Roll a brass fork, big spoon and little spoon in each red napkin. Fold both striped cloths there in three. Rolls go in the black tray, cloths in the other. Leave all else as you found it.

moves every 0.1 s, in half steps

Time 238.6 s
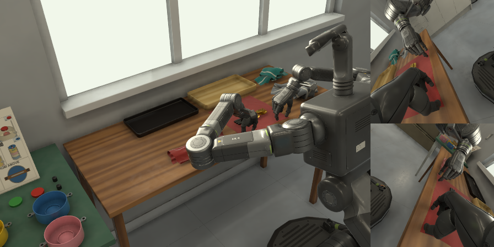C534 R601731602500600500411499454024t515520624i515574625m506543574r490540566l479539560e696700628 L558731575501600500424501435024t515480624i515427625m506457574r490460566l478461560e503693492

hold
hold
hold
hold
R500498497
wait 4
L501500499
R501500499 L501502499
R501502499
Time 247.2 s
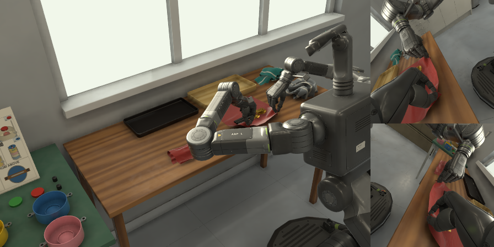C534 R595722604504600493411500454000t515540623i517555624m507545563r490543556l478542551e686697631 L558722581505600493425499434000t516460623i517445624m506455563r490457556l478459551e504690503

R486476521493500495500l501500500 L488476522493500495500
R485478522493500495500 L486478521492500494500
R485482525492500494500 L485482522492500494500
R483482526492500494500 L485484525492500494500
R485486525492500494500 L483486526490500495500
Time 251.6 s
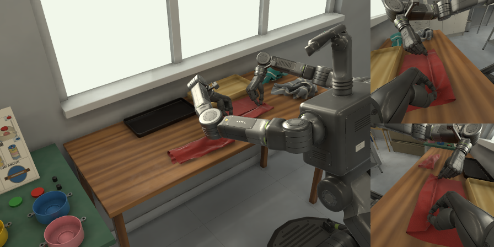C534 R580730632526588460412505453000t515544623i516558626m507545563r490543556l478542551e655696629 L538729605527588461424495435000t515458623i516443625m506455563r490457556l478459551e517692534

R503514503 L499512499
R501508501 L500510497
hold
hold
hold
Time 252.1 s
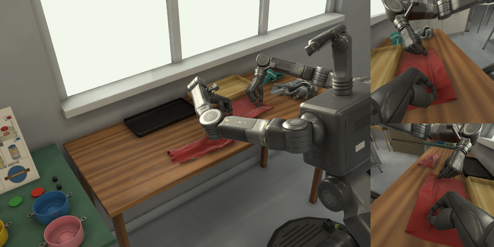C534 R580731633526588460412505453000t515544623i516558626m507545563r490543556l478542551e654696629 L538731605527588461424495435000t515458623i516443625m506455563r490457556l478459551e517693534

R506498500 L497498497
R507498502t500502499i501491497m500500502r500499502l500499501 L496498496t501498499i501507498m500500502r500501502l500500501
R510498502t500494501i501498499m500497504r500497504l501497503 L495498494t500504501i500500499m500501505r500502506l501502505
R511498503t500492502i500500499m500499509r500498508l501498507 L495498491t500508502i500498500m500501509
R511498503t499485502i499506500m500499506r500499505l500499505 L493498490t500513502i499493500m500501505r500501507l501502507
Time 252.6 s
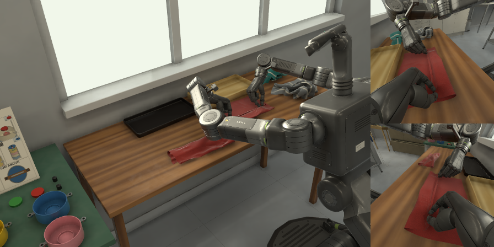C534 R581731634526588460412505453000t515538624i516558625m507543569r490540562l479539556e655697629 L537731604527588461424494435000t515463624i516442625m507456570r490459561l479461555e517693534

R508498500i499509500r500500503l500500503 L496498493t500510501
Rt500493500i499507500m500500502r500500502l500500502 L497498494m500500502r500501503l500500503
Ri500502500m500500502 Lr500500502
R501496499r500500502 Lr500500501
Rm499500502r500500502l501500501 Lm500500502
hold
Rl500500501
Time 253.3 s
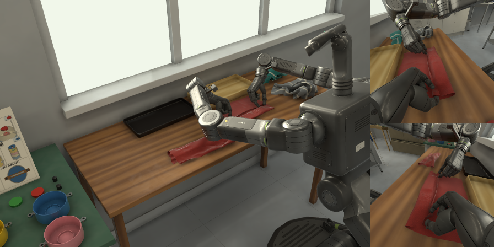C534 R582731634526588460412505453010t515529624i515565625m506543573r490540566l479539559e656697629 L536731603527588461424494435010t515471624i515435625m507457573r490460566l479461559e516693533

hold
R501494499 L503492500501500501500t500501500
R499486499504500502500 L501484501504500502500
R497474500507500505500t500498500i500502500 L501474504507500505500t500502500i500498500
R496464504508500506500 L500466506508500506500
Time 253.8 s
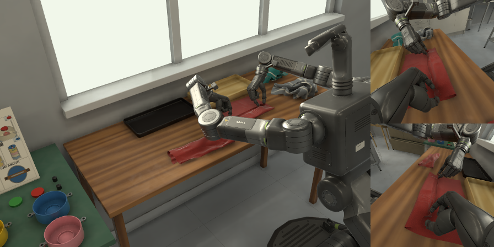C534 R581728634525589463412505454011t515528624i516566625m506543574r490540566l478539560e656696629 L536728604525589463424495435012t515472624i515434625m507456574r490460566l479461559e516692533

R494462508511498509500t500497500i500503500 L499460511514500509500t500503500i500497500e494476497
R489462515516498512500 L496462517519500512500e493474495
R486470521522500515500t500496500i499504500 L490468522523500514500t500504500i500496500
R482474527527500518500 L487476528526500517500
R481484530530500519500t500496500i499504500 L486484532527500518500t500504500i500496500
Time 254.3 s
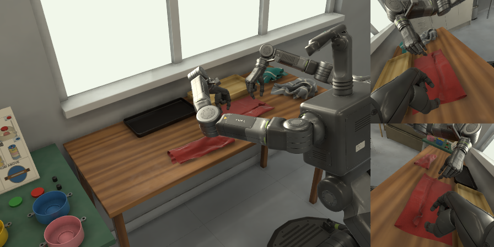C534 R577721640514597479412503453018t515523624i515570625m506543574r490540566l478539560e658691631 L533721611514597480424498435019t515477624i515430625m507456574r490460566l479461559e514687531

R480486532530500519500t500497500i500503500 L484486533529500520500
R481488533529500520500t500496500i500504500e512490505 L484488533530500521500t500504500i500496500
R481490530529500520500 L484490533530500521500
R481498533530500519500t500497500 L483498532529500520500
R480508532530500519500 L481506533527500521500
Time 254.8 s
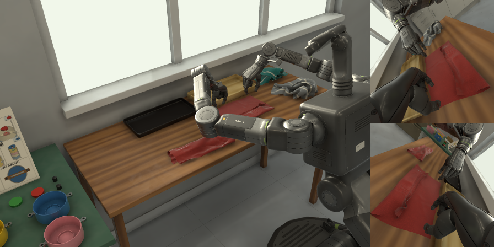C534 R571720650498600505411500454025t515519624i515575626m506543574r490540566l478539560e661689632 L528720620497600505425500434025t515481624i515425625m507456574r490460566l479461559e513686529

R481518530529500517500 L483516532524500521500t500501500
R483522526526500514500 L486520529522500518500e499508496
R488518522521500511500 L488520522519500515500
R489514515515500508500 L491516517514500512500
R494508508510500505500 L495510510510500508500
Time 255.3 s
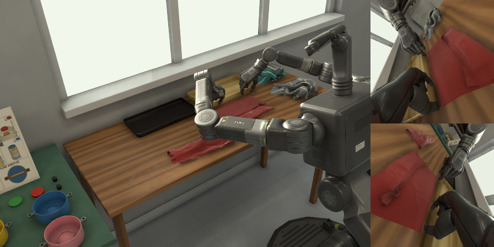C534 R567725656488597523411500454025t515518624i515575626m506543574r490540566l478539560e663693631 L524725627483597520424500435026t515481624i515425625m507456574r490460566l479461559e512688528

R497504503506500503500
hold
hold
hold
R501500499 L500500497
R501502499500498500500 L500504497500502500500
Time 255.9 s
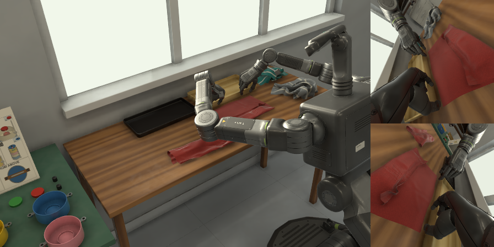C534 R567726657487596524411499454025t515518624i515575626m506543574r490540566l478539560e663694631 L524725628482596521424501435026t515481624i515425625m507456574r490460566l479461559e512689527

R501508499500496500500 L499508499500504500500
R503510497500494500500 L500510500500506500500
R504514499500494500500 L500512500500506500500
R504512499500494500500 L500514500500508500500
R504514499500494500500 L497514500500508500500
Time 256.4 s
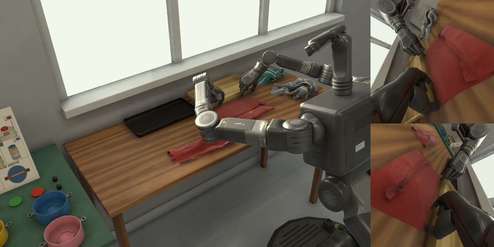C534 R567729657486596523414499449025t515518624i515575626m506543574r490540566l478539560e663695631 L523729628484596522421501439026t515481624i515425625m507456574r490460566l479461559e513691528

R503510500500494500500 L497512500500506500500
R503508500500494500500 L500508500500504500500
R501504499 L501506499500504500500
R503502497
hold
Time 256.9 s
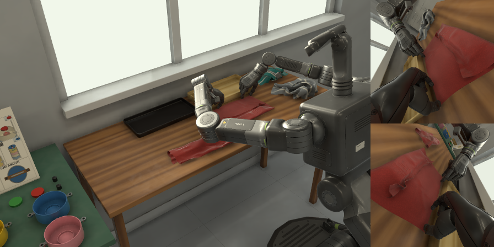C534 R567731657485596523416499447025t515518624i515575626m506543574r490540566l478539560e663696631 L523731628485596523419501441026t515481624i515425625m507456574r490460566l479461559e513692529

R501498499
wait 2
L501500499
R501500499
L500502500
R501502499
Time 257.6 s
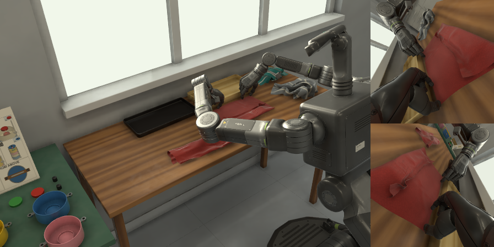C534 R567731657485596523415499447025t515518624i515575626m506543574r490540566l478539560e663697631 L523731628484596523419501441026t515481624i515425625m507456574r490460566l479461559e514692529

R500502500 L500502500
R500502500
R500502500 L500502497
L500502497
hold
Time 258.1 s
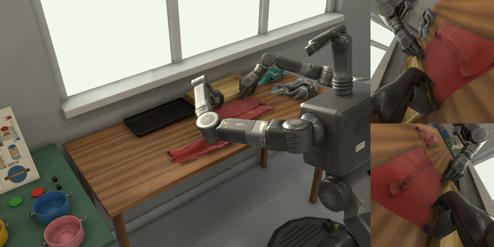C534 R567732657485596523415499447025t515518624i515575626m506543574r490540566l478539560e663697630 L523732628484596523419501441025t514481624i515425625m507456574r490460566l479461559e514693529

L500502500
hold
Lt501501500
Rt501500500i500501500
Rt501502500i500499500 Lt501499500i500501500
R500502497 Lt501494499i500505499m500500499r500500499
Rt500504500i500496500 L503500500t501492499i501507499m500500497r500500497l500500497
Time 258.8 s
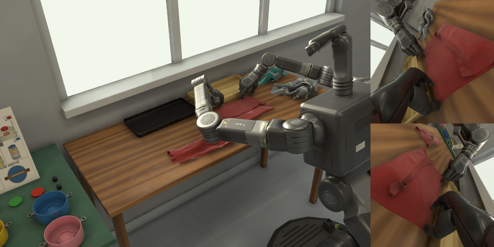C534 R567732657485596523415500447025t515518624i515574626m506543574r490540566l478539560e662697630 L523732629484596523419501441023t515480624i515428625m507456573r490460565l479461559e514693530

R499500496t501508499i501492499m500500497r500500497l501500497 Ll501500497
R499500496t501509499 L506500500t501494500i500504500m500500497r500500497
R497500497t501508499i501493499m501500497r500500497 Lt501495500i500504500m500500497r500500497l501499498
R499500496i500495499m501500497r500500497l500500498 L506500500m500500497l500500498
R499500496t500504499i500496499m500500497r500500497l500500498 Lt501495499i500504499m500500497r500500497l500500498
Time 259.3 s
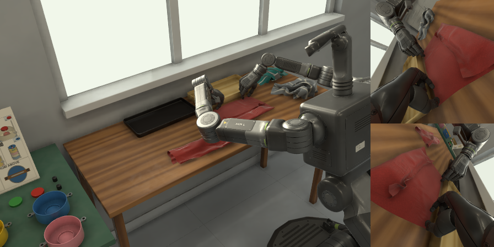C534 R566732657485596523415500447012t515527623i516566624m507543569r490540562l479539556e662697630 L523732629484596523419501441013t515473624i516434625m507456568r490460561l479461555e514693530

R499500496t500504500i500496500m500500497r500500497l500500498 L504500502t501494499i500504499m500500497l500500498
R497500497m500500497r500500497l501501498 L504500502m500500497r500499498l500499498
R497500497t501503500i500498500l500501498 Li500502500m500499498
R497500497t501504499i500497499m500501498r500501498l500501498 L506500500t500497500i500502500r500499499l500499499
R501498499t501505499i500497499 L501498499m500499499r499499499l500499499
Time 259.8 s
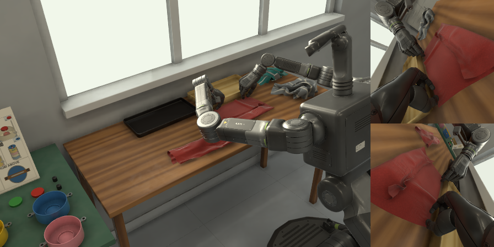C534 R566732656485596523415500447006t515531623i516561624m507544565r490541558l479540553e662697630 L524732629484596523419501441006t515468623i516438624m507456565r490459558l479459553e514693530

Rm500501499l500501499 Lt500497500i500502500
Rr499501499 Lt501497500i500502500
Ri500499500 Lt501497500i500503500r500499499
Ri500498500
Rt500496502i499505502m500499510r500498509l501498507 Lt500503501i499496501m499501510r500502509l501502508
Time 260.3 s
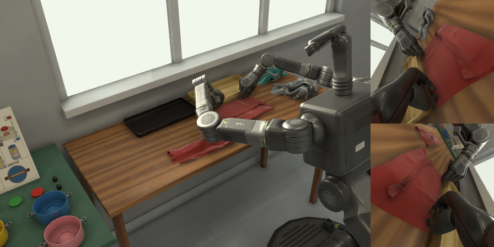C534 R566732657485596523415500447002t516534623i516560624m507544565r490542557l478541552e662697630 L524732629484596523419501441002t515465623i516441624m507455564r490458557l478459552e514693530

Rt499500502i499502502 Lt500499501i500500501r500502509
Ri500500501 Lt500498501
Rt500504500i500496500
Rt500505500i500495500l500500501 Lt500495500i500504500
R500502500t500505500i500496500 Lt500495500
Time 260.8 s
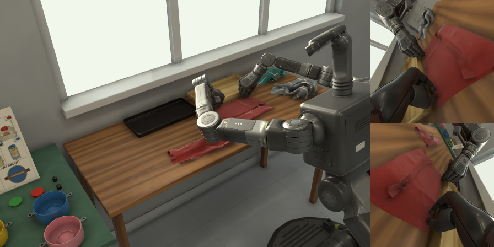C534 R566732656485596523415499447000t515537624i516559626m507543575r490540566l479539559e662697630 L524732629484596523419501441000t515463625i516442625m506456574r490460566l479461560e514693530

Rt500505500i500495500 Lt500495500i500504501
R501500499t500505500i500495500 Lt500495500i500504501
Rt501505500i501494500 Lt501494500i501505500
R503502500t500505500i501493499 Lt500494500i501507499
Rt500505500i501493498 Li501507498
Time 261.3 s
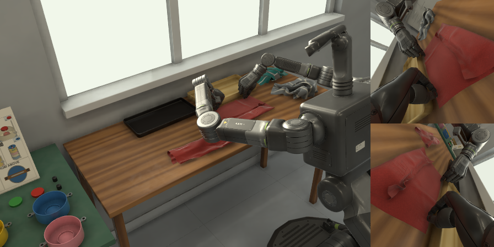C534 R566732656485596523415499447000t515542625i516554626m507543575r490540566l479539560e662697630 L524732629485596523419501441000t515458625i516447626m506456574r490460566l479461560e514693530

Rt500505500i501492498 Lt501496498i501506498
Rt500504498m500500499r500500499l500500499 Lt501490497i502511496m500500498r500500498l500500498
R501500499t501510497i502488496m500500497r500500497l500500497 Lt501489496i502511496m500500497r500500497l500500497
Ri502487496l501500497 Lr500500497l501500497
Rm500500497r500500497 L499500499m500500497r500500497l501500497
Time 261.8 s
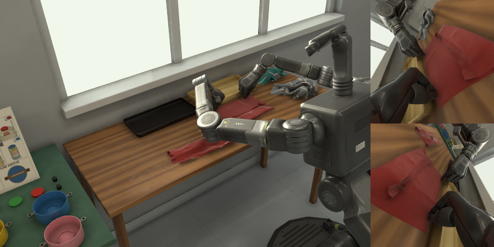C534 R566732656485596523415499447000t514543625i516553626m507543572r490540564l479539557e662697630 L524732629485596523419501441000t514459625i517450625m506456571r490460563l479461557e514693530

R501500499m500500497r500500497l501501498 Lm501500497r500500497
Rm500500497l500500498 Lm501500497r500500497l500500498
Rm500500497r500500497l500500498 Lm500500497r500500497l500500498
Rm500500497r500500497l500500498 Lm500500497l500499498
Rm500500497l500501498 Lm500500497r500499498
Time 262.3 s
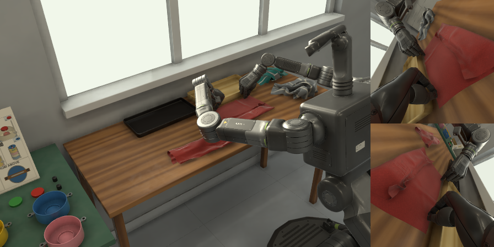C534 R566732656485596523415499447000t514543625i516553626m507543567r490540560l479540554e662697630 L524732629485596523419501441000t514459625i517450625m506456566r490460559l479460554e514693530

Rr500501498 Lt501498499i499500500m500500501r500499501l500499501
Rm500501498l500501499 Li500499501m500500505r500500504l500500503
Rr500501499l500501499 Lt501499499m500500506r500500505l500501504
Rr500502499 Lt502493498i502507498
Lt502488497i502511496m500500499r500500499l501500500
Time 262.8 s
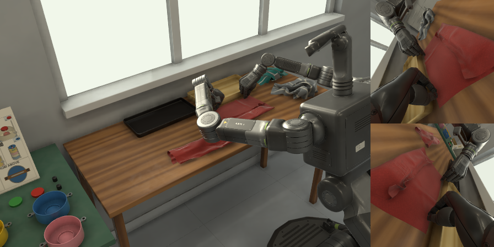C534 R566732656485596523415499447000t514543625i516553626m507544565r490541558l478541552e662697630 L523732629484596523419501441000t514459625i517447626m506456571r490459563l478461557e514693530

Lm500500497r500500497l501499498
Li501511496m500500497
Lm500500497r500500497l500500498
Lm500500497l500500498
Lt502489497m500500497r500499498l500500498
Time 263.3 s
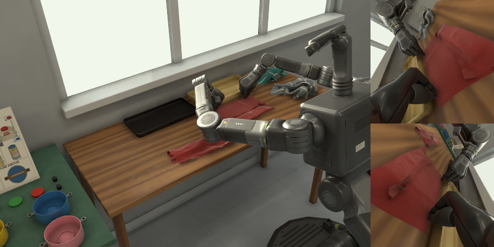C534 R566732656485596523415499447000t514543625i516553626m507544565r490542558l478541552e662697630 L524732629485596523419501441000t514458625i517448626m507456567r490459560l479460554e514693530

Lm500499498r500499498l500499498
hold
Lr499499499
hold
L501498499
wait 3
R500498500499500499500 L501496499499500499500
R500496500
R501494499496500498500 L503492500496500498500
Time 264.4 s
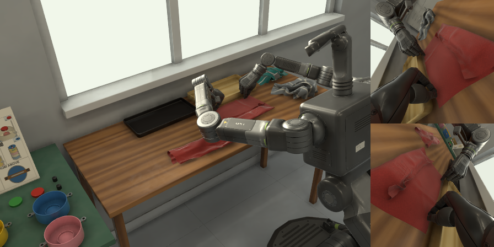C534 R566732657486596522415500447000t514543625i516553626m507544565r490542558l478541552e661697630 L524732629485596522419501441000t514458625i517448626m507455565r490458558l478459552e514692531

R500492497496500498500t501507497i501492497m500500502r500500502l501499501 L503490500496500498500t502493498i501508498m500501502r500500502l501500501
R500490497494500497500t501503498i501495498m500500506r500500504l500499502 L504488499494500497500t501498499i500503499m500501505r500500504l500500503
R500490497494500497500t501496499i500503500m500498508r500497505l500499504 L501490499t501504499i499497500m500500506r500501504l500501503
R500488497494500497500t501498499i500501500m499499507r500498506l500499503 L501490499494500497500t502501499i500499500m500500506r501503504l501503504
R499490499496500498500t500496500i499503500 L503492500494500497500t501503499i499495500m500500505r500502504l501502504
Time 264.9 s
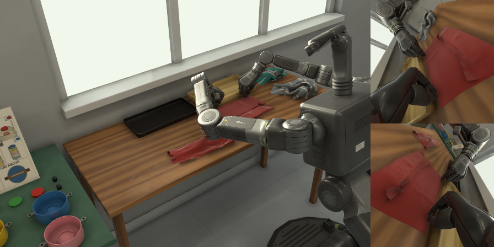C534 R566731656488598518415499447000t515541625i516554626m507543572r490540562l478540555e659695630 L524730629487597519419500441000t514461625i517448626m507456570r490459561l478460555e515691533

R499490499494498497500t500498500i500501500l500500502 L504490499494500497500t501499499i500498500r500501503l501501504
R500492497493500495500t500493500i499507500r500500501 L504492499493500495500t501503499i499491500r500500502l500500502
R499492496492500494500t500498500i500502500 L503492500492500494500t501498500i500497500r500499502l500499501
R499494496492500494500t500494500i499506500l500500502 L504494499492500494500t500504500i499493499
R499496496492500494500t500498500i500502500l501499502 L506496500493500495500t500502500i499497500
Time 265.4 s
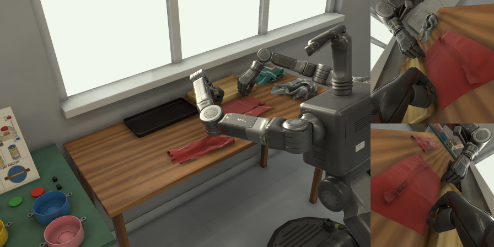C534 R565729656492599512416500446001t515535625i516558626m506543574r490540566l478540558e655693630 L525729630492599512419500441000t515463624i516445625m507456574r490460566l479461560e518689536

R500496494494500497500t500493500i499507500 L503498497493500495500t500508500i499492500
R500498494494500497500t500489500i499511500 L504498499t500511500i499488500
Rt500486500i499514500 L503498497497500497500t500516500i499484500
L501498499
Li500493500
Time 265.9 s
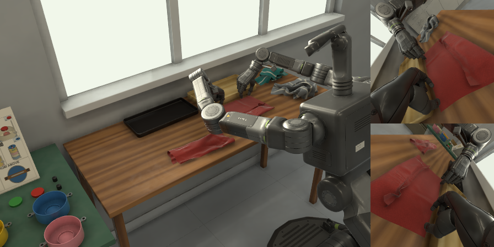C534 R565729655494600508416499446023t515520625i515573626m506543574r490540566l479539560e653693629 L525729629495600508419501441022t515479624i515427625m507456574r490460566l479461560e519689538

hold
hold
R501502499 L500500497
R501504499 L500504497
R501506499 L500506497
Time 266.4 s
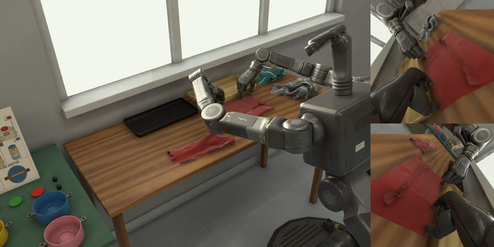C534 R565730655494600508416499446026t515518625i515575626m506543574r490540566l479539560e653693629 L525730629495600508419500441026t515482624i515425625m507456574r490460566l479461560e519689538

R501504499 L503506497
R503506497 L503504497
R503504497 L503504497
R501502499 L500502497
hold
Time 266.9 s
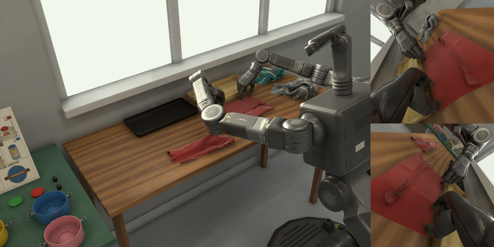C534 R565731655494600508416499446026t515518625i515575626m506543574r490540566l479539560e653694629 L525731629495600508419500441026t515482624i515425625m507456574r490460566l479461560e519690538

hold
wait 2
R503498497 L501500499
R501500499
R501502499 L501502499
hold
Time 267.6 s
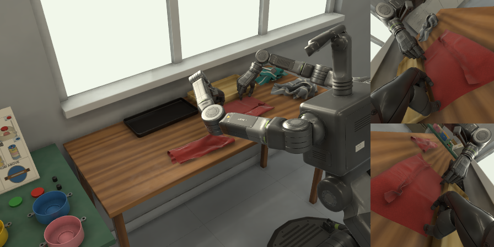C534 R565732655494600508416499446026t515518625i515575626m506543574r490540566l479539560e653694629 L525732629495600508419501441026t515482624i515425625m507456574r490460566l479461560e519690538

R500500497 L503502497
R501500499 L503502497
R501502499
L500502497
R501502499
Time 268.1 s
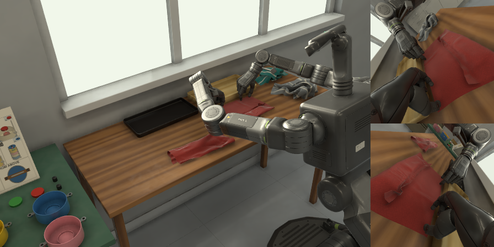C534 R565732655494600508416499446026t515518624i515575626m506543574r490540566l479539560e653694629 L525732629495599508419501441026t515482624i515425625m507456574r490460566l479461560e519690538

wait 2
Rt501502500i500499500 Lt500497500i500502500
R500502497 L501502499t501493499i501506499m500500498r500500498l500500498
Rt500503499i500497499 L503502500t501492499i501507499m500500497r500500497
R499500496t501508499i501492499m500500498r500501499l500500499 L504500502t501492499i501506499m500500497r500500497l501500497
R499500496t501508499i501492499m501500497r500500497l500500497 Li500504500m500500497r500500497
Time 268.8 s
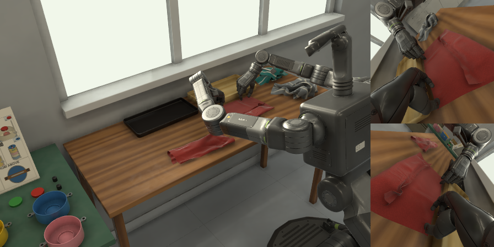C534 R565732655494600508416500446022t515521624i515572625m506543574r490540565l479539559e652694629 L525732630494600508419500441018t515476624i516431624m507456571r490460564l478461558e520690539

Rm501500497l501500497 L506500500t501495500i500503500m500500497r500500497l501499498
R500500497t500505499i500495499m500500497r500500497 Lt500496500i500503500m500500497r500500497l500500498
R499500496t500504499i500496499m500500497r500500497l501501498 L504500499t500496500i500503500m500500497r500500497l500500498
Rt500504500m500500497l500500498 L504500499t500495499i500503499m500500497l500500498
R499498496i500497500m500500497r500500497l500500498 L506500500t500495499i500503499m500500497r500499498l500499498
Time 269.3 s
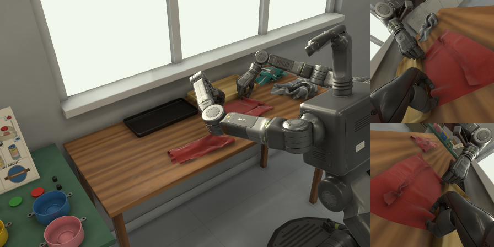C534 R564732655494600508416499446010t515528623i516564624m507543568r491540561l479540555e652694629 L526732630494600508419500441011t515471624i516435624m507456567r490460560l479460554e520690539

Rt500503500m500500497l500500498 Li500503500r500499498
R497500497t500503500i500497500r500501498l500501498 L504500502l500499499
Rt500504500i500497500m500501498 Lt500498500r500499499l500499499
R497500497r499501499l500501499 L503500500t500497500i500502500
R499500496t500504499i500497499r499501499l500501499 L503500500t500497500
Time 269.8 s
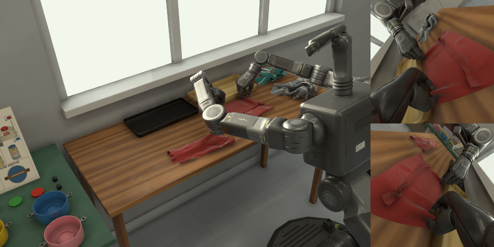C534 R564732654494600508416500446006t515531624i516561624m507544565r490541558l479541553e651694629 L527732631495600508419501441004t515467623i516439624m507456565r490458558l478458552e520690539

Rt500504499i500497499 Lt500497500i500502500
R499500496i500498500r500502499 L503500500t500497500i500502500
Rt501502500r500501500 Lt500498500
Ri500499500 Lt500499500i499500500m500500501r500500501l501501501
Rt501500500m500500501r500500501l500500501 Lt500500501m500500502r500500502l501501502
Rt500499501i500501501m500500502r500500502 Lt500501501i499498501m500500503r500500503
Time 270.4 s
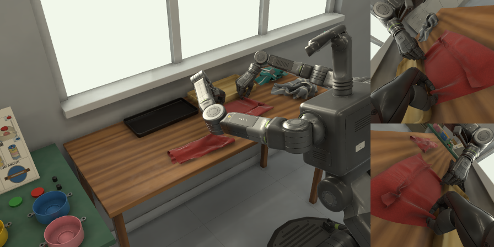C534 R564732654494600508416500446001t515534623i516558624m507544565r490542558l478541552e651694628 L527732631495600508419500441002t515465623i516441624m507456565r490458559l479459553e520690540

Rt500498501i499502501m500500503r500499502l501499502 Lm500500504r500501503l500501502
Rm500500503r500499502l501499502 Ll500501502
Rt500500501i500501500r500500502 Li500501500
Rm500500502r500500502l500500502 L501502499i500500501m500500502r500500502l500500502
Rt500498501i499503501m500500506r500499505l500499504
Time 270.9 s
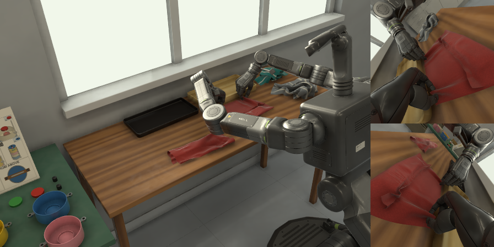C534 R564732654494600508416499446002t515534624i516560624m507544569r490541561l479540555e651694628 L527732631495599508419501441002t515466624i516441625m507456570r490459562l478460556e520690540

R499500499t501501500i500500501l500499504 L501502499t500502500i500499500m499501503r500501503l500500502
Rt501505499i501495499m500500502r500500501l500500501 L501502499t500501500i500499500m499500504r500501503l501501503
Rt501507498i501494498m500500497r500500497l501500498 Lt500500501m500500502l500500502
Ri501494498 L504500499t500499500m500499502l500500501
R500500497m500500497r500500497l501501498 Lt500495499i500504499m500500499r499499499l500500499
